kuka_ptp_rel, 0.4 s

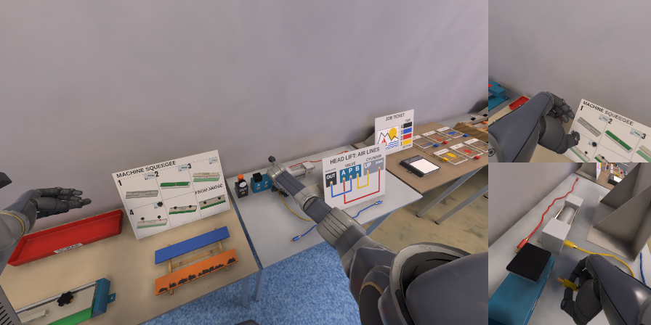R joints 27 50 -59 40 17 -67 109, 634 -334 23, 24 26 -93, 4 -97 -26, 2, tips 18 34 105, 18 58 107, 7 45 62, -10 43 56, -22 42 51. L joints 59 33 -30 121 34 -90 58, 495 328 371, 54 -50 -68, -68 -73 0, 26, tips 15 -26 125, 21 -67 125, 4 -67 125, -12 -68 122, -28 -70 109. Torso joints 727. Base. Camera 115 -21 750, 72 -19 -67, -25 -97 0

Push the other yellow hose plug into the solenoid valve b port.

R: PTP_REL {A1 -3.21, A2 2.47, A3 1.14, A4 -5.42, A5 1.98, A6 0.45, A7 -2.24}
R: GRIP(0.0)
R: SET_thumb({thumb_x 0.0, thumb_y 0.0, thumb_z -0.1})
L: PTP_REL {A1 0.06, A2 -0.04, A3 0.03, A4 0.16, A5 0.04, A6 -0.09, A7 0.01}
L: GRIP(25.9)
